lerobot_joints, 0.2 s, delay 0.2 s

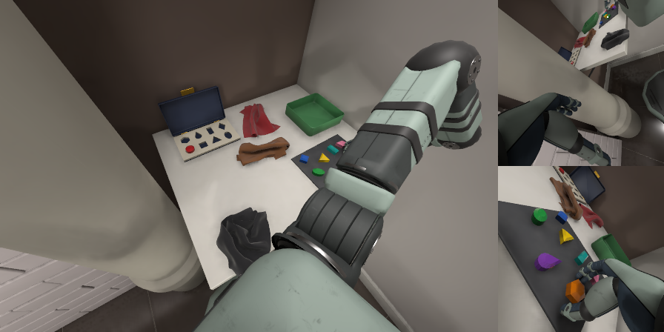R joints 165 58 -110 93 -75 -17 -65, 125 -617 18, 1 0 -100, 100 -5 1, 47, tips 12 10 105, 20 68 105, 5 69 105, -9 34 55. L joints 102 106 121 137 83 -41 -100, 269 328 165, 1 0 -100, -58 82 -1, 81, tips 13 10 103, 18 -89 104, 3 -90 105, -11 -90 102. Torso joints 667. Base. Head -46 54. Camera 102 -53 550, 41 -42 -81, -72 -70 0
{"right_j1.pos": 165.5, "right_j2.pos": 58.5, "right_j3.pos": -109.9, "right_j4.pos": 92.6, "right_j5.pos": -74.5, "right_j6.pos": -16.7, "right_j7.pos": -64.6, "right_grip.pos": 58, "right_thumb_x.pos": 12.4, "right_thumb_y.pos": 9.5, "right_thumb_z.pos": 104.9, "right_index_x.pos": 20.3, "right_index_y.pos": 68.4, "right_index_z.pos": 105.5, "right_middle_x.pos": 5.4, "right_middle_y.pos": 69.2, "right_middle_z.pos": 105.4, "right_ring_x.pos": -8.5, "right_ring_y.pos": 33.6, "right_ring_z.pos": 55.1, "left_j1.pos": 102.5, "left_j2.pos": 106.2, "left_j3.pos": 121.2, "left_j4.pos": 136.5, "left_j5.pos": 82.9, "left_j6.pos": -41.5, "left_j7.pos": -99.5, "left_grip.pos": 100, "left_thumb_x.pos": 12.6, "left_thumb_y.pos": 10.3, "left_thumb_z.pos": 103.3, "left_index_x.pos": 17.7, "left_index_y.pos": -89.0, "left_index_z.pos": 104.3, "left_middle_x.pos": 3.4, "left_middle_y.pos": -89.5, "left_middle_z.pos": 105.3, "left_ring_x.pos": -10.5, "left_ring_y.pos": -90.1, "left_ring_z.pos": 102.1, "t1.pos": 666.9, "forward.pos": 0.0, "left.pos": 0.0, "turn_left.pos": 0.0, "pan.pos": -45.7, "tilt.pos": 54.3}

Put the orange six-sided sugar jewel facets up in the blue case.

{"right_j1.pos": 165.5, "right_j2.pos": 58.3, "right_j3.pos": -109.7, "right_j4.pos": 91.6, "right_j5.pos": -75.1, "right_j6.pos": -18.0, "right_j7.pos": -64.6, "right_grip.pos": 41, "right_thumb_x.pos": 12.5, "right_thumb_y.pos": 15.7, "right_thumb_z.pos": 104.9, "right_index_x.pos": 20.3, "right_index_y.pos": 59.6, "right_index_z.pos": 105.5, "right_middle_x.pos": 5.4, "right_middle_y.pos": 60.8, "right_middle_z.pos": 105.4, "right_ring_x.pos": -8.5, "right_ring_y.pos": 33.6, "right_ring_z.pos": 55.1, "left_j1.pos": 102.5, "left_j2.pos": 106.2, "left_j3.pos": 121.2, "left_j4.pos": 136.5, "left_j5.pos": 82.9, "left_j6.pos": -41.5, "left_j7.pos": -99.5, "left_grip.pos": 100, "left_thumb_x.pos": 12.6, "left_thumb_y.pos": 10.3, "left_thumb_z.pos": 103.3, "left_index_x.pos": 17.7, "left_index_y.pos": -89.0, "left_index_z.pos": 104.3, "left_middle_x.pos": 3.4, "left_middle_y.pos": -89.5, "left_middle_z.pos": 105.3, "left_ring_x.pos": -10.5, "left_ring_y.pos": -90.1, "left_ring_z.pos": 102.1, "t1.pos": 666.9, "forward.pos": -0.2, "left.pos": -0.1, "turn_left.pos": 0.0, "pan.pos": -45.7, "tilt.pos": 54.3}
